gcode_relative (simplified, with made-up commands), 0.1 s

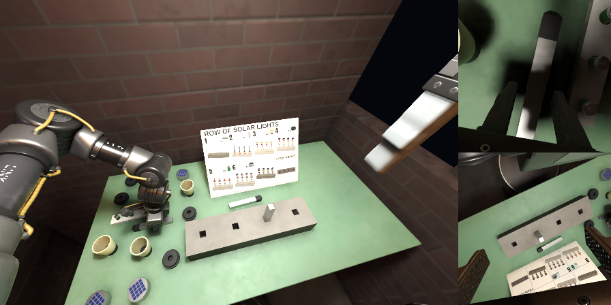R 238 -211 533, -8 21 -98, -2 98 21, 110. L 395 273 26, -6 25 -97, 97 23 0, 39. Base. Camera 131 -1 663, 70 -1 -71, -2 -100 0

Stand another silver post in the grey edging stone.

T2 G91 G1 X-0.1 Y0.5 Z-2.4 A0.1 B0.2 C0.0 S0.0
